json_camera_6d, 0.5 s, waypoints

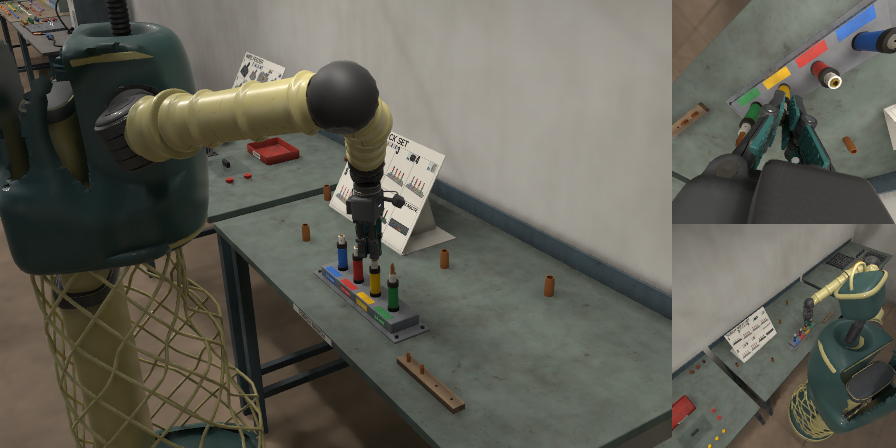R 80 61 1729, 5 91 42, 36 -41 84, 8. Base. Camera 957, -5 -90 -43
{"arm": {"position": [0.080, 0.061, 1.729], "rotation": [-0.931, -0.107, 0.350, 0.362, -0.411, 0.837], "gripper": 0.008}, "base": [0.000, 0.000, 0.000]}

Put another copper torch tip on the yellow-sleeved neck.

{"arm": {"position": [0.083, 0.061, 1.732], "rotation": [-0.744, -0.251, 0.619, 0.666, -0.345, 0.661], "gripper": 0.000}, "base": [0.000, 0.000, 0.000]}
